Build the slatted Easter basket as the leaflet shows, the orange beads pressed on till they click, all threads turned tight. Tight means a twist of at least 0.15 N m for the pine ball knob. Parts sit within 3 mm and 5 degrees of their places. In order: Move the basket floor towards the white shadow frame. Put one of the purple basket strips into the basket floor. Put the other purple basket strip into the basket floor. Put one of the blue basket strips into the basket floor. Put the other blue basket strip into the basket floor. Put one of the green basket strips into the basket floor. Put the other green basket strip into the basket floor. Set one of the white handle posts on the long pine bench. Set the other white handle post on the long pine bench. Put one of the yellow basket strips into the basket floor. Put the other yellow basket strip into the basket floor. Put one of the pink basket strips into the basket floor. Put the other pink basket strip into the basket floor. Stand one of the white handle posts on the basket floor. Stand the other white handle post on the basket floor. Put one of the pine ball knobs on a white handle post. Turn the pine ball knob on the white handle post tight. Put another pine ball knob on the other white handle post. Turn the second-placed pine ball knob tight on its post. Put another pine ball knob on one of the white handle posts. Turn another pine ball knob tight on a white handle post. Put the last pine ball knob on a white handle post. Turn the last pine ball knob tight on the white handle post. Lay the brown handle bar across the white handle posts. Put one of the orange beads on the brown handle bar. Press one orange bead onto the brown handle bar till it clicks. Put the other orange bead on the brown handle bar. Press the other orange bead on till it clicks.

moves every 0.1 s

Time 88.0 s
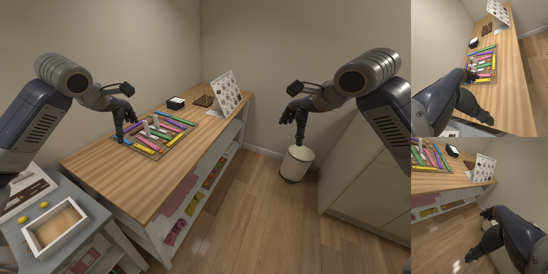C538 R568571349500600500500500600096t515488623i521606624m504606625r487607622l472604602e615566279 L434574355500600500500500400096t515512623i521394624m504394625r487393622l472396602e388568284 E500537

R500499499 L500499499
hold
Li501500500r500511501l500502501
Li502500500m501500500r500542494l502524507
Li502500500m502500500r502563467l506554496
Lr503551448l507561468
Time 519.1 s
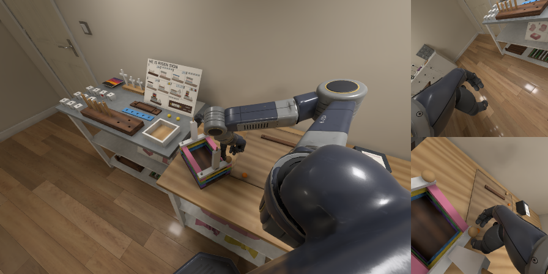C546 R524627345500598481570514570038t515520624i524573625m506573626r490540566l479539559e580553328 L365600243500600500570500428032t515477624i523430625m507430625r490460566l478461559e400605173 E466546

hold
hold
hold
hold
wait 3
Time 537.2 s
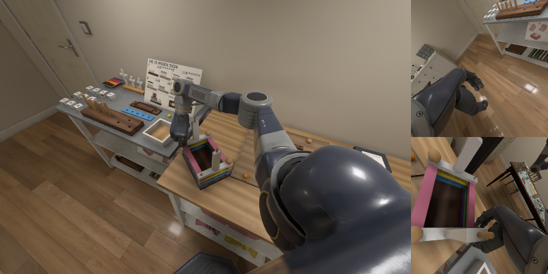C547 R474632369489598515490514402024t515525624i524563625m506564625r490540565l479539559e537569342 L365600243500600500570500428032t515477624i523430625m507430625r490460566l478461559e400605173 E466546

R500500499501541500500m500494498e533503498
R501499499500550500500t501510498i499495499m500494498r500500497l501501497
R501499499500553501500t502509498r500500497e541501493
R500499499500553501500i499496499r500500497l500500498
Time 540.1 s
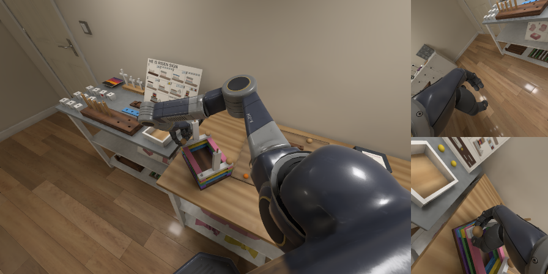C547 R473632369522596484540506591027t516525624i524566625m507568626r490543556l478542551e525557341 L365600243500600500570500428032t515477624i523430625m507430625r490460566l478461559e400605173 E466546

R501499498498460506500e538488503
R503499498496451507500t500501500
R503499498494448507500e554491497
R502499498494448506500
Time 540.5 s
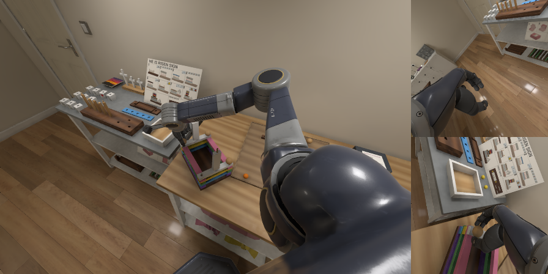C547 R473632369521597493467514593027t516525624i524566625m506568626r490543556l478542551e544552342 L365600243500600500570500428032t515477624i523430625m507430625r490460566l478461559e400605173 E466546

R502499499496449504500e545500492
R501499499498453503500e530498493
R502499498499458501500i499499500
R502499499499460501500i499500500m500501500e519508495
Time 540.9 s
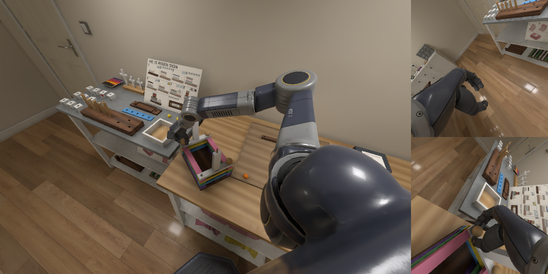C547 R474632368520598505415515550027t516526624i524567625m506568626r490543556l478542551e558552339 L365600243500600500570500428032t515477624i523430625m507430625r490460566l478461559e400605173 E466546

R502500499499461501500i500501500r500499501l500500501
R502500500500462501500
R502500500500461500500i500501500r500500501
R502499499500460500500e498539499
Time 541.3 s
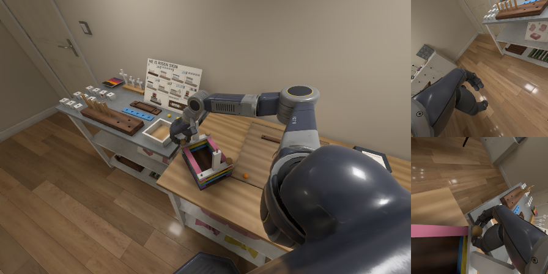C547 R474632369514598514401515494028t516526624i524568625m506569626r490542557l478542552e563562337 L365600243500600500570500428032t515477624i523430625m507430625r490460566l478461559e400605173 E466546

R502500499500457500500
R503501499500453500500m500501500r500499501l500499501
R503500500500449500500t499499500m500500499r500498503l501498503
R502499500500447499500i500501500r500498503l500499503e461501510
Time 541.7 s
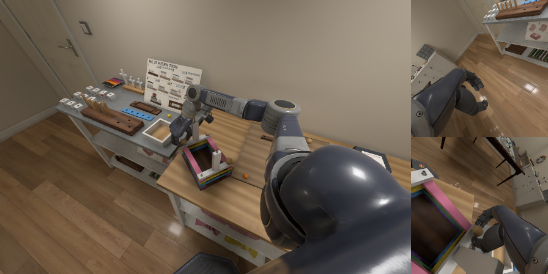C547 R474632369501598519430514430029t516525624i523569625m506570626r490541559l478540554e556573339 L365600243500600500570500428032t515477624i523430625m507430625r490460566l478461559e400605173 E466546

R502499500500447499500r500498503
R502499501500447500500r500500503l500500502e455489507
R502500501500452500500r500501503
R501499500501472499500r500501503l501500502
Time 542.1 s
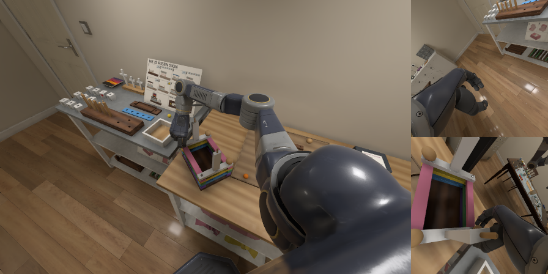C547 R474632369488598514494513401030t515525624i523569625m506569625r490541562l478540556e538570342 L365600243500600500570500428032t515477624i523430625m507430625r490460566l478461559e400605173 E466546

R501499499501491499500r500500502
R502499500r500500502l500500502
Rr500500502
Rt500504500i500495500m500495500l500499502
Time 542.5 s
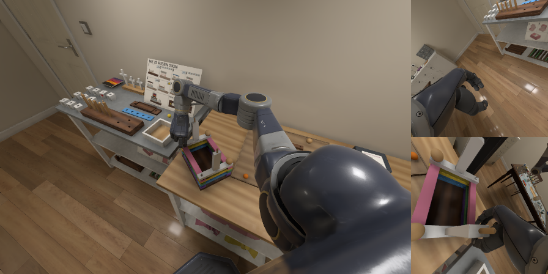C547 R474632369488598514497514401030t515525624i523569625m506569625r490541565l478540559e536570342 L365600243500600500570500428032t515477624i523430625m507430625r490460566l478461559e400605173 E466546

Rr500499501l501499501
R502499500i500495500m500501500
R502499501t500499500i500498499m500499499
Rt500504499i500497499m500496499
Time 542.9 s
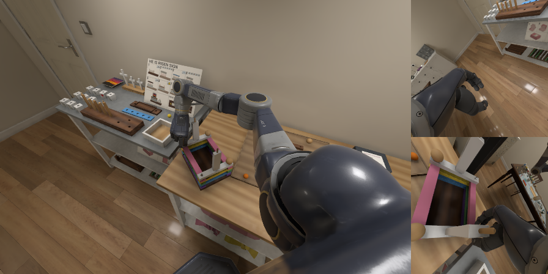C547 R475632369488598514497514401026t515527624i524567626m506569625r490540566l479539559e536570342 L365600243500600500570500428032t515477624i523430625m507430625r490460566l478461559e400605173 E466546

Rt501508498i499495498m500493498r500500497l500500498
R501500500500506500500t501510498i499494499l501500497
R501500499500524500500m499493498r500500497e519501499
R500499499501542500500i499494499r500500497l501501497
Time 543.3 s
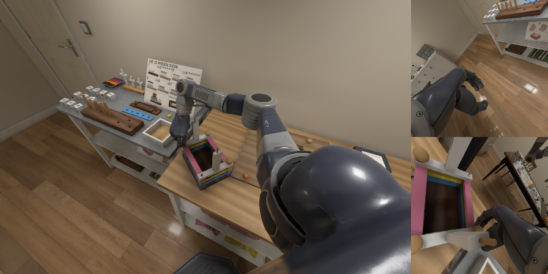C547 R475632369491598516482514403023t515529624i524566626m507568625r490540563l479539557e540570342 L365600243500600500570500428032t515477624i523430625m507430625r490460566l478461559e400605173 E466546

R500500499501551500500r500500497e541503495
R500500500500553501500t500508498i499494498r500500497l500500498
R500499500500553501500r500500497l500500498e536499492
R499499500500553501500e532489492
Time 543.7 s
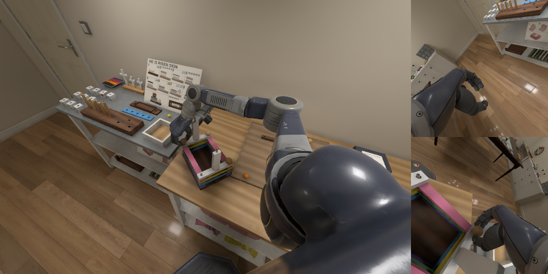C546 R474632369508598518414515452023t515529624i524565625m506568625r491540559l479540554e557570339 L365600243500600500570500428032t515477624i523430625m507430625r490460566l478461559e400605173 E466546

R499499500501549501500r500501498l500501498
R500499500501544501500
R500500500501541501500e506476499
R500500500500540501500r499501499l500501499
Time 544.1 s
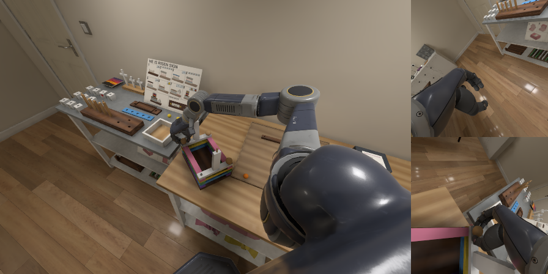C546 R474632369517598511402515516023t515529624i524565625m506567625r491541558l479541552e563561338 L365600243500600500570500428032t515477624i523430625m507430625r490460566l478461559e400605173 E466546

R500499500500540501500e494482502
R500499500500540500500
R500500500500540500500r500501499
R501500500501542500500
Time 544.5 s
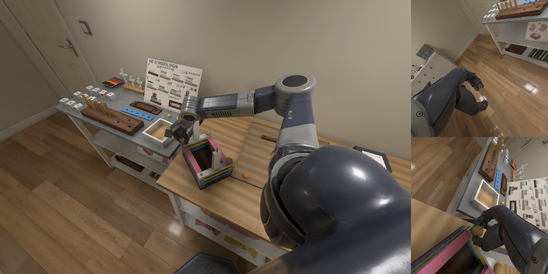C547 R474632369520598500429515569023t515529624i524565625m506568625r490542557l478541551e559555339 L365600243500600500570500428032t515477624i523430625m507430625r490460566l478461559e400605173 E466546

R501500500503546499500e469497508
R501500500504550497500
R500500500505551495500e449502507
R500500500505552494500
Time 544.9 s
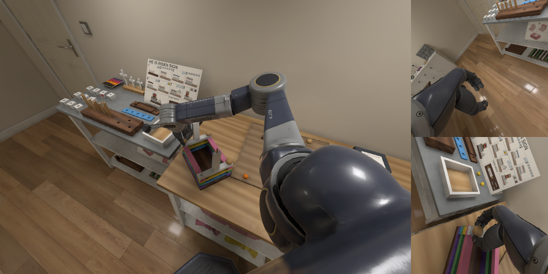C547 R474632369521597490495511599023t515529624i524565625m506568626r490542556l478541551e543555342 L365600243500600500570500428032t515477624i523430625m507430625r490460566l478461559e401605173 E466546

R500500501505552493500e444509500
R501500500503546493500
R502500499502526495500
hold
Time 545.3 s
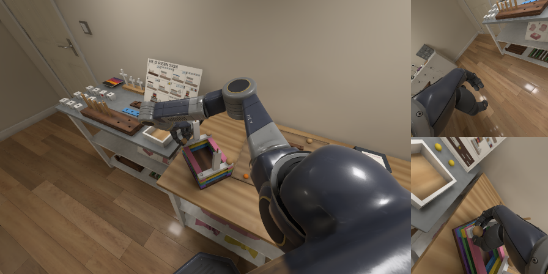C547 R474632369522596483547505588023t514529624i524565625m506568626r490542556l478541551e525559341 L365600243500600500570500428032t515477624i523430625m507430625r490460566l478461559e401605173 E466546

R502499498500500500500
hold
Rt500505498i499497499m500496498r500501500
Rt500501500i500499500m500499500r500501500
R502500499500499500500t500499500i500501500m500501500r500499500
R502500500t500498500i500502500m500502500r500499500
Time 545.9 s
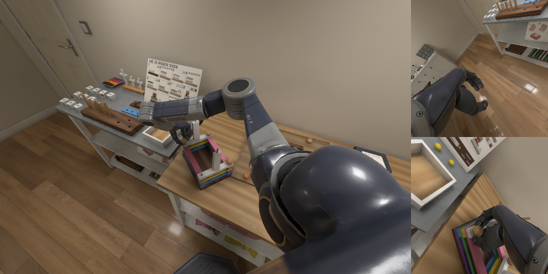C547 R474632369522596483547505588025t515528624i524566625m506569626r490542556l478541551e525559341 L365600243500600500570500428032t515477624i523430625m507430625r490460566l478461559e401605173 E466546

R501499500500492501500
R501499500499473504500e524490502
R502499499497457506500i500501500 Le499500501
R503499498495450507500t500499500r500499502l500499501
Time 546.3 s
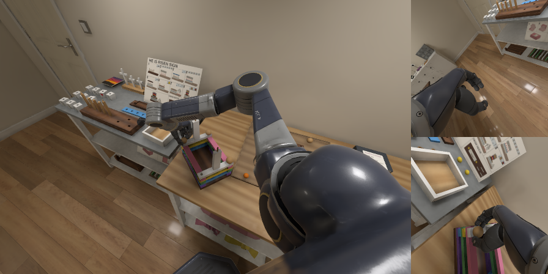C547 R474632370522597489512509599028t515526624i524568625m506570626r490542556l478541551e535554342 L365600243501600500570500428032t515477624i523430625m507430625r490460566l478461559e400604173 E466546

R503499498494448507500
R503500498495449506500l500500501e551501493
R502499499496451504500r500500503l501499503
R501498498498454502500t500499501m500499500r500500504l500499503e528499493
